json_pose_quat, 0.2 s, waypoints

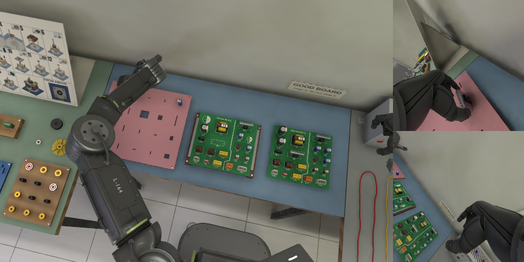R 439 -199 356, 0 0 -100, 97 26 0, 29, tips 13 10 104, 12 68 105, 6 37 63, -8 34 56, -18 32 50. L 567 464 44, 0 0 -100, 1 -100 0, 27, tips 13 -12 104, 13 -66 105, 5 -37 62, -8 -34 56, -18 -33 50. Base. Camera 152 145 1009, 31 7 -95, 22 -98 0
{"right": {"position": [0.439, -0.199, 0.356], "rotation": [0.001, 0.610, 0.793, 0.000], "gripper": 0.029, "thumb": [0.013, 0.010, 0.104], "index": [0.012, 0.068, 0.105], "middle": [0.006, 0.037, 0.063], "ring": [-0.008, 0.034, 0.056], "little": [-0.018, 0.032, 0.050]}, "left": {"position": [0.567, 0.464, 0.044], "rotation": [0.000, 1.000, 0.004, -0.002], "gripper": 0.027, "thumb": [0.013, -0.012, 0.104], "index": [0.013, -0.066, 0.105], "middle": [0.005, -0.037, 0.062], "ring": [-0.008, -0.034, 0.056], "little": [-0.018, -0.033, 0.050]}, "base": [0.000, 0.000, 0.000]}

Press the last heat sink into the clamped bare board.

{"right": {"gripper": 0.030, "middle": [0.006, 0.037, 0.062], "ring": [-0.008, 0.034, 0.055], "little": [-0.018, 0.033, 0.050]}, "left": {"position": [0.566, 0.463, 0.047], "rotation": [0.000, 1.000, 0.002, -0.002], "gripper": 0.011, "thumb": [0.013, -0.019, 0.104], "index": [0.013, -0.059, 0.105], "middle": [0.005, -0.036, 0.062], "ring": [-0.008, -0.034, 0.055], "little": [-0.018, -0.033, 0.049]}}
